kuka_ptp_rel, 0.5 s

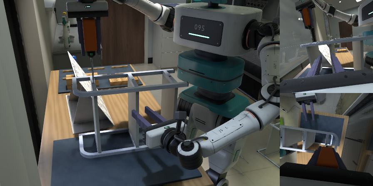R joints 119 16 -102 51 -65 103 -26, 567 -150 413, 1 2 -100, 88 -48 0, 42. L joints 65 32 -83 52 -11 82 71, 512 50 231, -23 -97 0, -97 23 -1, 40. Torso joints 382. Base. Camera 1042 621 675, -61 -67 -43, -74 68 0

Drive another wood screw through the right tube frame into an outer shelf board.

R: PTP_REL {A1 -0.32, A2 0.07, A3 0.05, A4 0.13, A5 -0.18, A6 -0.23, A7 0.03}
R: GRIP(31.8)
L: PTP_REL {A1 0.01, A2 -0.14, A3 -0.01, A4 -0.26, A5 0.00, A6 0.12, A7 0.01}
